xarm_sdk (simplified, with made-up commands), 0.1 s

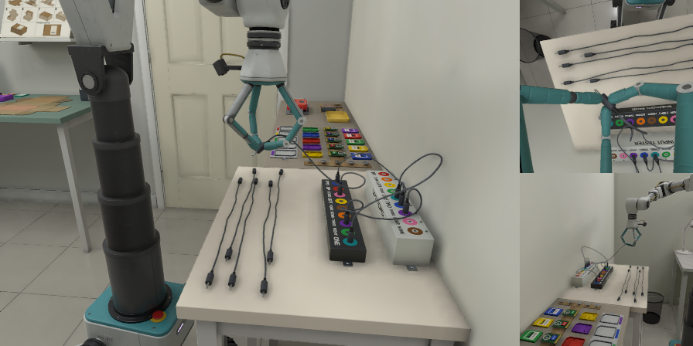R 443 -173 183, 0 -8 -100, 50 86 -7, 11, tips 0 -13 166, 9 4 167, -11 6 166. Base. Camera 610 -817 426, -23 90 -38, 97 25 0
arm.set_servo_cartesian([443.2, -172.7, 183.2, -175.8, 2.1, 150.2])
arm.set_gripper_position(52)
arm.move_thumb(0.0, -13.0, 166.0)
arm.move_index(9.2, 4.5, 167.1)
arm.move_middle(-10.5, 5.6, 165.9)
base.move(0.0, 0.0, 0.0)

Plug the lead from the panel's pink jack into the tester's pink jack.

arm.set_servo_cartesian([485.7, -163.2, 241.5, -183.4, 2.5, 140.9])
arm.set_gripper_position(0)
arm.move_thumb(0.0, -6.5, 162.2)
arm.move_index(-1.3, -0.5, 161.1)
arm.move_middle(-3.1, 1.6, 161.9)
base.move(-0.1, 0.1, 0.0)
